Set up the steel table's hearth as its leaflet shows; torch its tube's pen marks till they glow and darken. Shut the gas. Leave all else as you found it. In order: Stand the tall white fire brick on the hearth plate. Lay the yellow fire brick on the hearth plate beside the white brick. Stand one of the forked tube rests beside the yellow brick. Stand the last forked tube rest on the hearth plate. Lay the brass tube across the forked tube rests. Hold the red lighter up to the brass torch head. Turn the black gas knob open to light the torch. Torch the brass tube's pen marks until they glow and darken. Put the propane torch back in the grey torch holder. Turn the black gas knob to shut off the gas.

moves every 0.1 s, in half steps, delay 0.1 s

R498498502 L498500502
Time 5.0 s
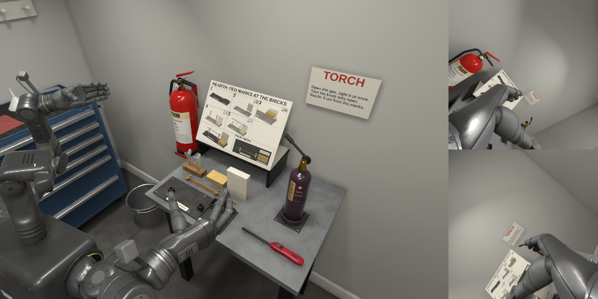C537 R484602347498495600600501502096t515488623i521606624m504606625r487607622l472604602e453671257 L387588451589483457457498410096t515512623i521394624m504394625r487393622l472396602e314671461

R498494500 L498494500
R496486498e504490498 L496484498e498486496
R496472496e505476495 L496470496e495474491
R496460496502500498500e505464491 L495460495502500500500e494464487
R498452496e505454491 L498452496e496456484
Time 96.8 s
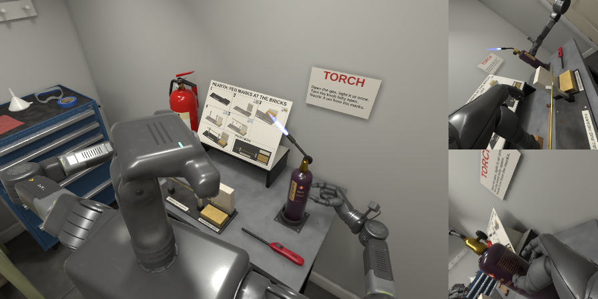C537 R577673416408500538538500592026t515519624i515576625m506544574r490540566l479539560e585672303 L448671448541587528409539515095t515509624i524398625m507398625r490460566l479461559e353628386

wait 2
Rt500497501i500504501m500500504r500500501
Rt500488501i501510501m499504520r500498510l500500502
Rt500478501i502519501m498525542r499508536l501499523
Rt500475498i503521499m498549544r496541553l498520545
Rt500481497i502518497m499556527r498565541l491555541
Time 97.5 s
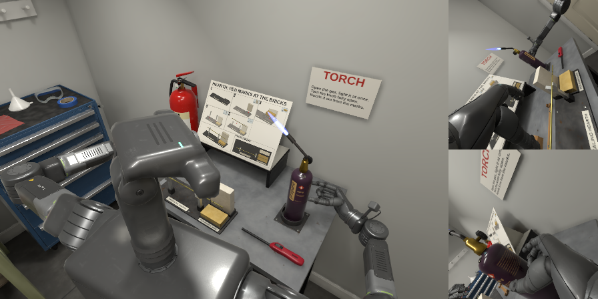C537 R577673416408500538538500592058t515501626i517592627m505557609r489541593l480536575e585672303 L448671448541587528409539515095t515509624i524398625m507398625r490460566l479461559e354628386

Ri504510498m500533508r499556516l492559519
Rt500496499i503505499m500517500r501525500l496538499
Rr500510498l501516494
R498500500t500502501i500494501m500498500r500499499l501502499
R471498511500502500500t500505501i500495501r500496500
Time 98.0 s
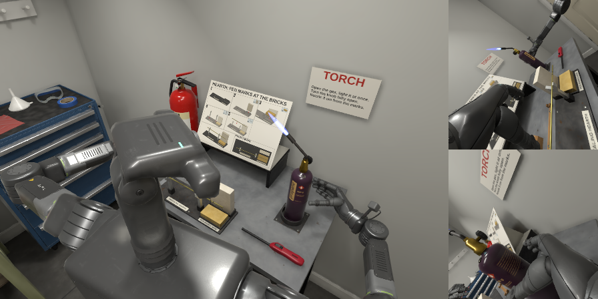C537 R577673416408500538538500592096t515488623i521605624m504605625r488605622l472600604e585672303 L448671448541587528409539515095t515509624i524398625m507398625r490460566l479461559e354628386

R442496523i500496500l500501500
R425496529500502500500t500507501m500496500r500496500l500500501e491510507
R427496529500504500500
R454496518
Rt500502501i500506499r500498500l500499501
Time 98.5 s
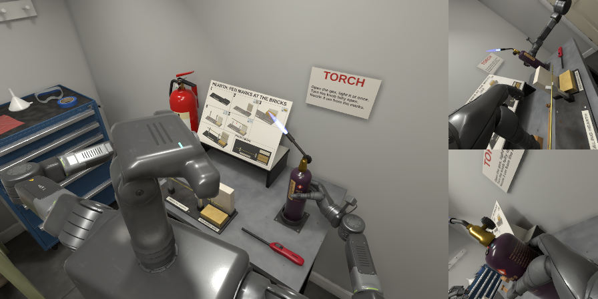C537 R561672423408500540540500592087t515495625i521596627m504598626r488598621l472598605e583675304 L448671448541587528409539515095t515509624i524398625m507398625r490460566l479461559e354628386

R500498500t500515502i500499500m500496500
Rt501531502i500489502m500492500
Rt501536501i500485503m500491500
Rt500524500i500485502m500492500l500499501
Rt501526498i499478502r500497500l500497501
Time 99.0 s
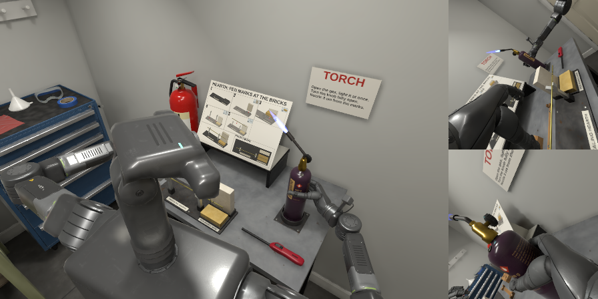C537 R561672423409500540540500591072t515507627i521599626m504589626r488596621l472597606e582675305 L448671448541587528409539515095t515509624i524398625m507398625r490460566l479461559e353628386

Rt502528497i499478502m500497499
R500490500t502531497i499481501l500497501
R498474500i499484501l500501500
R500454496500500500500i500485500l500501500
R499436490498500496500t503526498m500497500l501498501
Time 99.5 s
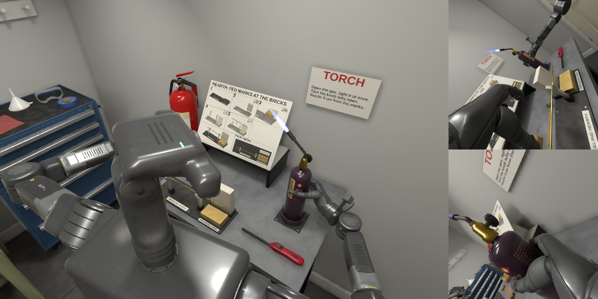C537 R561670423409500540540501591063t514511626i519591627m504586625r488593621l472595607e583674305 L448671449541587528409539515095t515509624i524398625m507398625r490460566l479461559e353628386

R495438478492498485500
R493460461485498474500
R492484449480498466500
R491496445477496462500e551406458
R490494447479496462500e540408467
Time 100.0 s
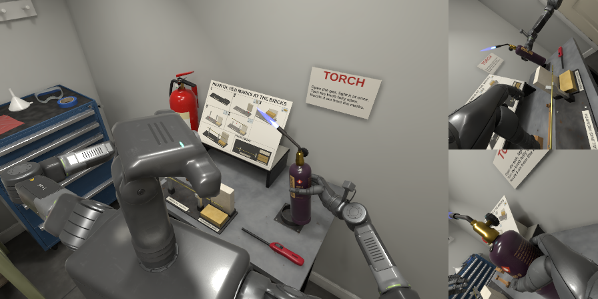C537 R559662415410523537539504592062t514512626i519591627m504586625r488593621l472596607e595658297 L448671448541587528409539515095t515509624i524398625m507398625r490460566l479461559e353628386

R488494449479496462500e529420472
R484492454478496464500e520434482
R483492458477498462500
R481488462479498462500
R478488466481496462500
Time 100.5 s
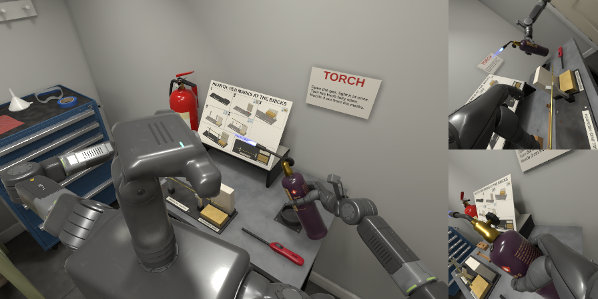C537 R555664402423559526539510592062t514512626i519591627m504586625r488593621l472595607e602639291 L448671448541587528409539515095t515509624i524398625m507398625r490460566l479461559e354628386

R474488471481496460500
R471486475481496460500
R469484477481498460500
R468484482481498460500
R466484486481496460500
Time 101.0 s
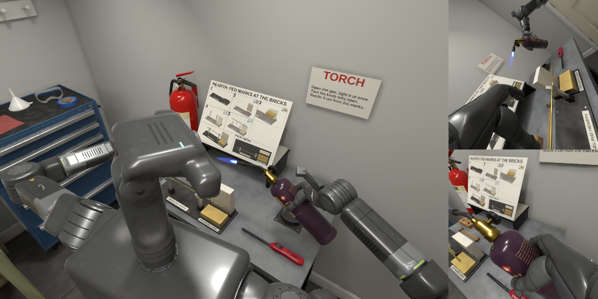C537 R549663394449585512541512590062t515512626i519591627m504587625r488593621l472595607e603634297 L448671448541587528409539515095t515509624i524398625m507398625r490460566l479461559e354628386

R462484488483496462500
R460484489483496460500
R461484491483496460500t502523498i502486502m499495499l499498501e475468598
R463484492484496464500e473466592
R471486491486498469500e469470578
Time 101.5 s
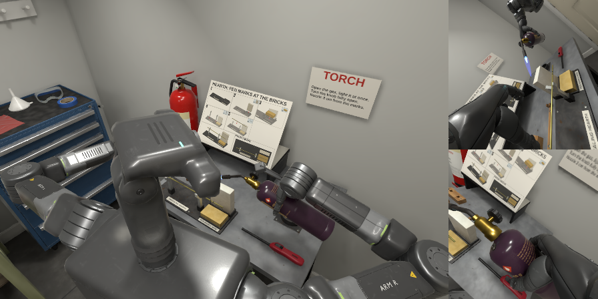C537 R540661392482598496542511590064t516512626i521593627m504588625r488593621l472593608e599628320 L448671449541587528409539515095t515509624i524398625m507398625r490460566l479461559e354628386

R481488492491498477500t500524498i500483501l500501500e474478555
R491488495497498488500e489488525
Re499494506
Ri500486501m500493499l501502499
hold
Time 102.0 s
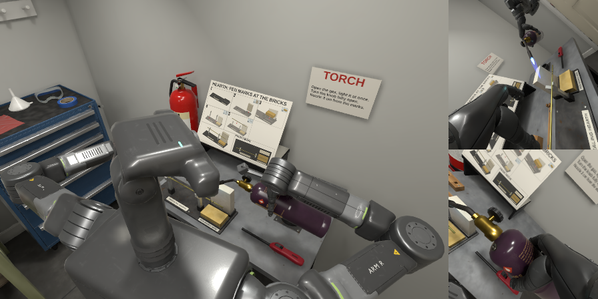C537 R537660390495599490543511590064t516511626i522591627m504588625r488593621l472593608e595624331 L448671449541587528409539515095t515509624i524398625m507398625r490460566l479461559e354628386

R496500500497500494500
R487514506490498483500e479490541
R477524509483498476500e467478560
R475528509483498472500t499524497i499486501l499500500e457462565
R481522506487498477500e464468551
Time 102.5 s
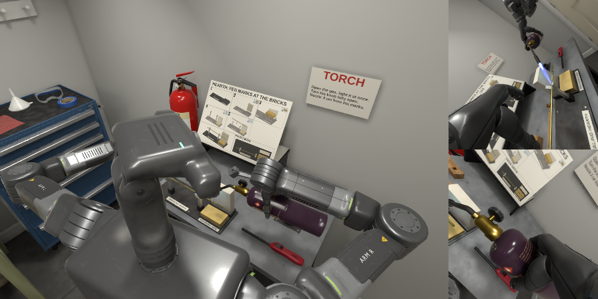C537 R534665392507598482543513589064t516511626i522592627m505588625r488593621l473594607e591622339 L448671448541587528409539515095t515509624i524398625m507398625r490460566l479461559e353628386

R492506501495500489500e481480524
R502496496498500496500e495494507
Re500494500
hold
Ri500485501l501502499
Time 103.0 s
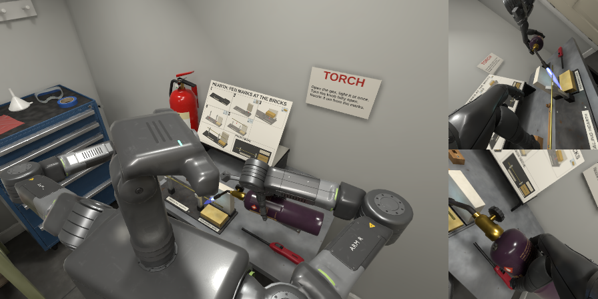C537 R533668392515596477543514589064t516511626i521591627m505588625r488593621l473593608e586618345 L448671448541587528409539515095t515509624i524398625m507398625r490460566l479461559e354628386

R498494498500500498500
R498492498498500496500e493486509
R498492498495500495500e491480511
Re495484507
hold
